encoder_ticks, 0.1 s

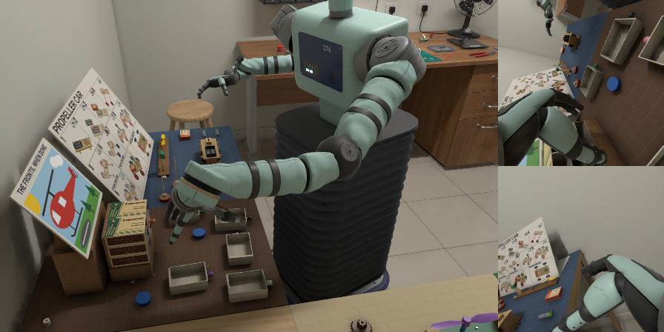R joints -45 24 37 121 133 -51 16, 244 -421 91, 55 78 -30, 80 -59 -5, 81, tips 13 -10 103, 18 89 104, 3 90 105. L joints 63 33 -21 50 115 -98 -80, 646 196 78, 42 -15 -90, 35 94 1, 67, tips 13 0 105, 18 -79 106, 4 -79 105. Torso joints 226. Base. Camera 843 856 637, -43 -74 -52, -86 51 -1
1537,2321,2466,3428,3565,1472,2231,81,13,-10,103,18,89,104,3,90,105,2761,2429,1805,2619,3355,934,1143,67,13,0,105,18,-79,106,4,-79,105,226,0,0,2048

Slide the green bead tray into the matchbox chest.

1538,2321,2466,3428,3565,1472,2231,81,13,-10,103,18,89,104,3,90,105,2682,2456,1803,2807,3341,969,1226,70,13,2,105,18,-80,106,4,-81,105,226,0,0,2048
